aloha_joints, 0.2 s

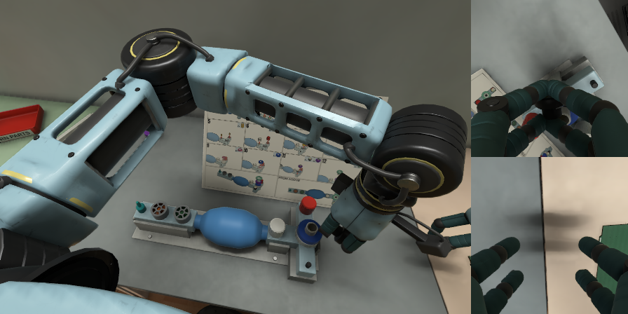R joints 95 69 -101 112 -90 84 -62, 439 -302 75, 0 0 -100, 24 -97 0, 54, tips 19 -35 131, 19 35 131, -19 34 131, -19 -35 131. L joints 98 6 -88 105 -86 89 -104, 338 -73 144, 6 -3 -100, -92 39 -7, 0, tips 19 4 130, 19 -6 132, -19 -8 128, -19 2 127. Torso joints 613. Base. Camera 123 30 528, 58 27 -77, 42 -91 0
[1.704, 0.112, -1.541, 1.840, -1.497, 1.561, -1.816, 0.00, 0.019, 0.004, 0.130, 0.019, -0.006, 0.132, -0.019, -0.008, 0.128, -0.019, 0.002, 0.127, 1.664, 1.213, -1.754, 1.951, -1.578, 1.464, -1.075, 0.48, 0.019, -0.035, 0.131, 0.019, 0.035, 0.131, -0.019, 0.034, 0.131, -0.019, -0.035, 0.131, 0.613, 0.000, 0.000, 0.000]

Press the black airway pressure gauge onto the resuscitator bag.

[1.710, 0.078, -1.553, 1.795, -1.519, 1.542, -1.555, 0.00, 0.018, -0.022, 0.112, 0.019, 0.034, 0.100, -0.019, 0.023, 0.106, -0.019, -0.024, 0.106, 1.664, 1.213, -1.754, 1.951, -1.578, 1.464, -1.075, 0.49, 0.019, -0.035, 0.131, 0.019, 0.035, 0.131, -0.019, 0.035, 0.131, -0.019, -0.035, 0.131, 0.613, 0.000, 0.000, 0.000]
